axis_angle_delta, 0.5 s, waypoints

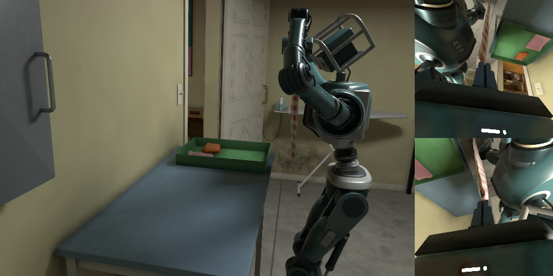R 213 -129 487, -4 47 -88, -100 -1 4, 2. L 215 128 490, -2 -47 -88, 100 -1 -2, 3. Base. Camera 222 1588 561, 22 -94 -25, -97 -24 2

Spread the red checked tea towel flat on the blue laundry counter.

right position: 0.0 0.1 -0.1; rotation: 0.26 -0.68 -0.69 0.1; gripper: 0.1
left position: 0.0 -0.1 -0.1; rotation: 0.76 0.44 0.47 0.3; gripper: 0.5
base: 0.6 1.7 0.0
